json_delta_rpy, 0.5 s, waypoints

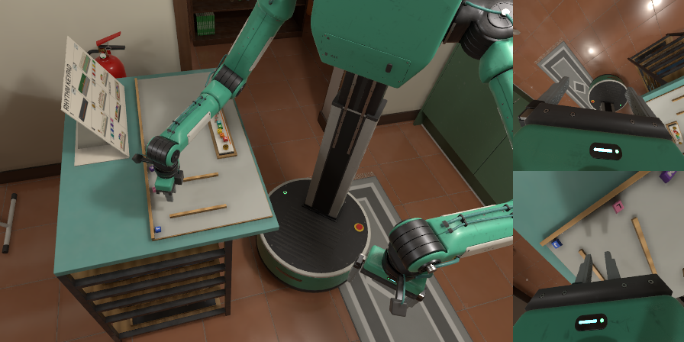R 544 -401 79, 0 -1 -100, -92 -39 0, 24. L 630 245 303, 0 1 -100, 0 -100 -1, 110. Base. Camera 1039 115 1063, -57 -26 -78, -48 87 6

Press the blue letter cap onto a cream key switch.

{"right": {"position": {"x": 95.4, "y": 15.9, "z": -20.1}, "rotation": {"roll": 0.8, "pitch": 0.4, "yaw": 17.0}}, "left": {"position": {"x": 0.1, "y": -0.1, "z": -0.1}, "rotation": {"roll": -0.1, "pitch": 0.0, "yaw": 0.0}}}
